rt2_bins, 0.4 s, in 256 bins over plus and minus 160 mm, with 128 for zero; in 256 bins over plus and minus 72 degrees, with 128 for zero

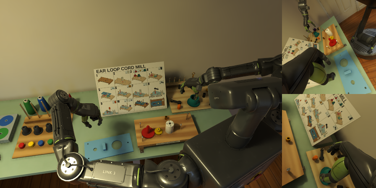R 469 -224 905, 0 1 -100, 95 31 1, 70, tips 15 4 124, 24 90 125, 6 89 125, -10 41 65, -21 39 60. L 488 338 977, -1 0 -100, 19 98 0, 15, tips 15 -26 124, 15 -68 126, 6 -44 74, -10 -40 66, -21 -39 59. Base. Camera -144 405 1770, 63 -32 -71, -48 -88 -3

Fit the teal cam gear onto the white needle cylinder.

0 144 71 100 127 128 129 69 128 128 128 128 128 128 128 128 128 128 128 128 128 128 128 128 128 128 128 128 128 215 128 128 128 128 128 128 128 128 128 128 128 128 128 128 128 128 128 128
